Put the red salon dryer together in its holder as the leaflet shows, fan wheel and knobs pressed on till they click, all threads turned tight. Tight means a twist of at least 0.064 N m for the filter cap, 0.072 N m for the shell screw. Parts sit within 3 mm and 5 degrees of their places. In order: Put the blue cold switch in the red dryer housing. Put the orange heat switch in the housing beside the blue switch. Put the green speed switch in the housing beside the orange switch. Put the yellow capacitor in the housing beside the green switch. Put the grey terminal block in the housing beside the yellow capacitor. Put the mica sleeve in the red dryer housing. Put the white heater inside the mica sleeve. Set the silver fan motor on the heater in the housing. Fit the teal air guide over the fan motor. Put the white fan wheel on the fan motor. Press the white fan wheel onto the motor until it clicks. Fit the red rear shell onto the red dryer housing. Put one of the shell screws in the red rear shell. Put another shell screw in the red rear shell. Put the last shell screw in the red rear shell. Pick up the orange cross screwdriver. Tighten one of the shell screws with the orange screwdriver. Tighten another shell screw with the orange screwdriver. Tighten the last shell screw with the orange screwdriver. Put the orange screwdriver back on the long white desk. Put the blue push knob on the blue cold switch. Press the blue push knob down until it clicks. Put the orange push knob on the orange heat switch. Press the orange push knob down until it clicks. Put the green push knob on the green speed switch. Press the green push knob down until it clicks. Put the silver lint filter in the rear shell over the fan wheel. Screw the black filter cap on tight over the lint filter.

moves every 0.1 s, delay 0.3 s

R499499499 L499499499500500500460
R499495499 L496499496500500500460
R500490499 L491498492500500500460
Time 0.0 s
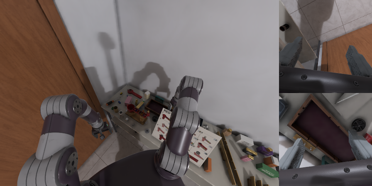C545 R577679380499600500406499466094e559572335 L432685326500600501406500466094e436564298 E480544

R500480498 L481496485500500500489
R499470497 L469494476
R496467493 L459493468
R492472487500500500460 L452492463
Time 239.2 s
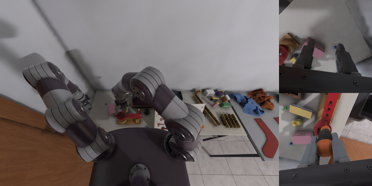C556 R471667328500600501523501403028e507558298 L395680339501600500433501574046e416563311 E500556

R502502497499555500500
R502502497500556500500
R501502497499555500500
R501502497499555500500
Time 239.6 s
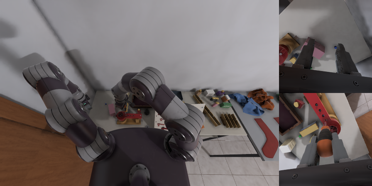C556 R471667328500600500443500417028e507558298 L395680339500600500433501574046e416563311 E500556

R500502497499555500500
R500502497499556500500
R500502498499556500500
R500502498499556500500
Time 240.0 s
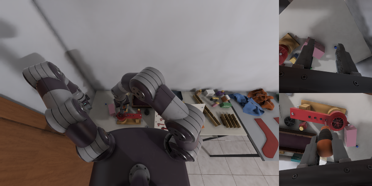C556 R470667327500600500401500486028e506558297 L395680339500600500433501574046e416563311 E500556

R500502498499555501500
R500502498500556501500
R500502499500555501500
R500502499499555501500
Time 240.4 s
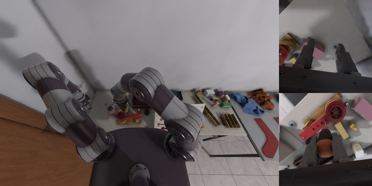C556 R469667327500600500431500572028e506558298 L395680339500600500433501574046e416563311 E500556

R501502500499556501500
R501502500500554501500
R501502499500543501500
R501502499500531501500
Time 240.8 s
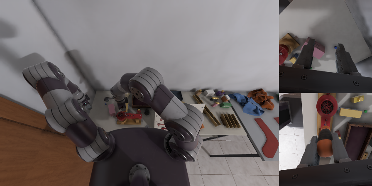C556 R469667328500600500507500600028e506559298 L395680339500600500433501574046e416563311 E500556

R501502499500518500500
hold
hold
hold
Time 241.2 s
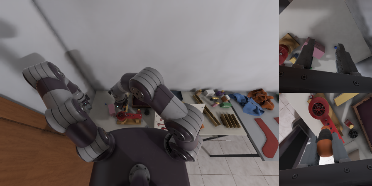C556 R469667328500600500544500590028e506559298 L395680339500600500433501574046e416563311 E500556

R502499499
R501496498500496501500
R501495498500476500500
R501497497500455500500
R501499497499445500500
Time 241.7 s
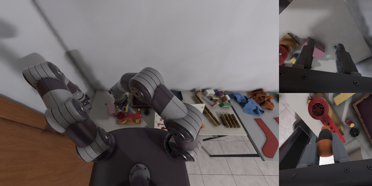C556 R469667328500600500543500590028e506558298 L395680339500600500433501574046e416563311 E500556

R502499497499443500500
R502499497500444500500
R502499498500443500500
R503499498500444500500
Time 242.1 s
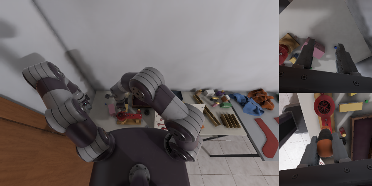C556 R469666328500600499477501597028e506558298 L395680339500600500433501574046e416563311 E500556

R503499498500444500500
R503499499500443500500
R503499499500443499500
R503499499500443499500
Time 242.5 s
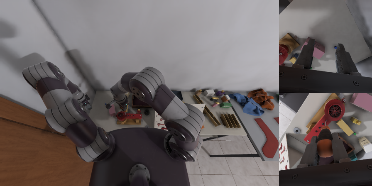C556 R470666327500600499411500546028e507558297 L395680339500600500433501574046e416563311 E500556

R502499500500443500500
R502499500500443500500
R503499501500443500500
R502499501500443500500
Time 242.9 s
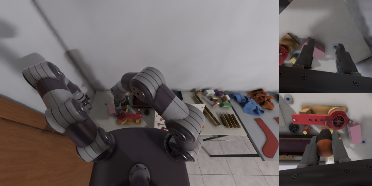C556 R471666327501600499408500461028e507558297 L395680339500600500433501574046e416563311 E500556

R501499501500443500500
R501499501500443500500
R501499501501443500500
R500499500501444500500
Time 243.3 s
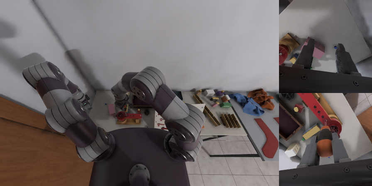C556 R471666328501600500471500404028e507558298 L395680339500600500433501574046e416563311 E500556

R500499500500443500500
R500499500500443500500
R500499500500447500500
R500502499500468500500
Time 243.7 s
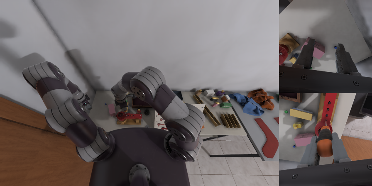C556 R471666328500600501554500416028e507558298 L395680339500600500433501574046e416563311 E500556

R501505499500493500500
R502504498500521500500
R503502498501544500500
R503502498500553500500
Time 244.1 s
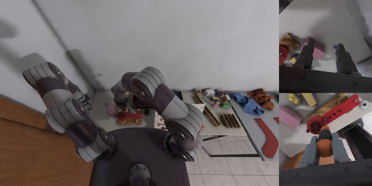C556 R470667329500600500593500462028e506559298 L395680339500600500433501574046e416563311 E500556

R503502498500555500500
R503502498500556500500
R503502497500555500500
R503502497500555500500
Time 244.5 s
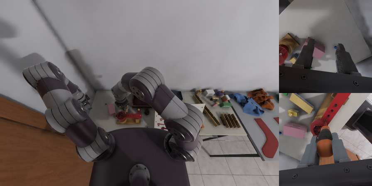C556 R470667329500600501543500410028e506558298 L395680339500600500433501574046e416563311 E500556

R502502497500555500500
R502502497500555500500
R501502497499556500500
R501502497499556500500
